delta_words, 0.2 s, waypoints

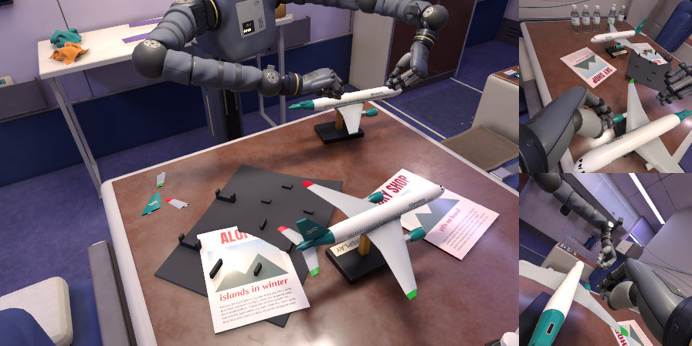R 191 539 1024, 62 77 16, 74 -64 18, 0, tips 15 45 122, 25 50 126, 5 49 124, -9 40 59, -21 40 53. L 361 533 1066, -69 72 7, -15 -24 96, 0, tips 14 -40 123, 23 -49 125, 6 -49 125, -10 -41 60, -22 -40 54. Base. Camera 1444, -4 62 78, 100 7 0

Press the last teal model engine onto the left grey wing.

R right 1 near 1 tipaway 0t499498501i499499500m500501501r499501501l500500500 L down 1 near 1 tipaway 0t498498500i500501499m500500500r500500500l500500500 B474500481
